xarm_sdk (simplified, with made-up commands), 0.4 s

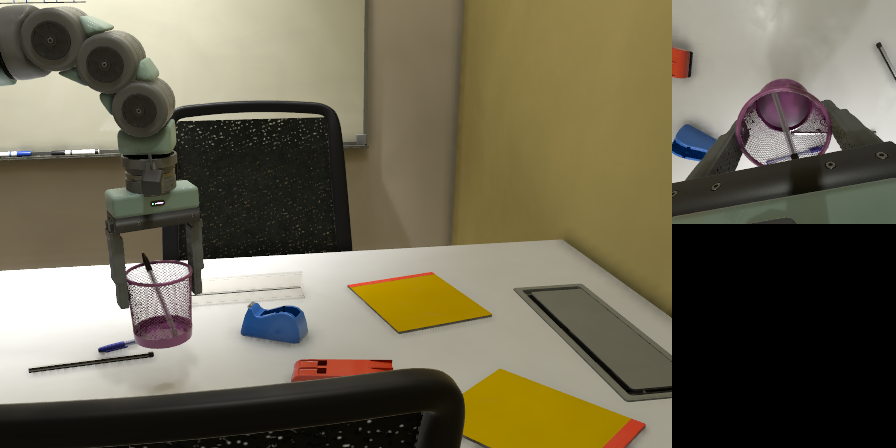R 159 579 141, 0 0 -100, 34 -94 0, 89. Base. Camera 1119 674 535, -94 14 -31, 15 99 0
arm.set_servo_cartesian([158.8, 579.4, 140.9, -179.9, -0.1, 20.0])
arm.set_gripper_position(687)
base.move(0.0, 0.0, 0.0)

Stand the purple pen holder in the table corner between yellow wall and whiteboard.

arm.set_servo_cartesian([158.9, 579.4, 141.0, -179.9, -0.1, 20.0])
arm.set_gripper_position(649)
base.move(-4.7, 8.5, 0.0)
